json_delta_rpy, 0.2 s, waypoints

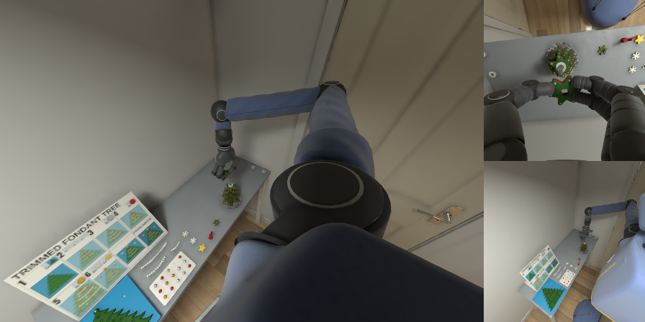R 509 -524 242, 0 1 -100, 14 99 1, 30, tips 0 -28 159, 15 20 159, -15 28 161. Base. Head -55 43. Camera 102 -79 897, 42 -60 -68, -82 -57 0

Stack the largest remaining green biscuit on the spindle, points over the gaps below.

{"arm": {"position": {"x": -12.9, "y": -3.5, "z": -3.7}, "rotation": {"roll": 1.2, "pitch": 0.2, "yaw": 0.0}, "grip": 0.10, "thumb": {"thumb_x": 0.0, "thumb_y": 5.3, "thumb_z": -2.6}, "index": {"index_x": 0.0, "index_y": -1.2, "index_z": -0.9}, "middle": {"middle_x": 0.0, "middle_y": -7.1, "middle_z": -2.1}}, "base": {"forward": 0.1, "left": 0.0, "turn_left": 0.0}}
